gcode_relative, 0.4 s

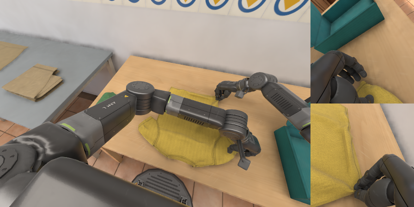R 609 -171 26, 0 0 -100, 59 81 0, 0, tips 14 39 125, 21 49 125, 5 50 126, -12 47 122, -28 49 109. L 321 -246 39, 0 0 -100, -18 98 0, 36, tips 15 -21 124, 21 -72 125, 4 -72 125, -12 -72 122, -28 -74 109. Base. Head 18 51. Camera 88 22 567, 56 20 -80, 32 -95 -2

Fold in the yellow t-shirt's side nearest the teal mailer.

T1 G91 G1 X0.0 Y0.0 Z0.0 A0.0 B0.0 C0.0 S0.1
T2 G91 G1 X-1.8 Y2.7 Z-14.9 A-0.1 B0.0 C-8.7 S35.7
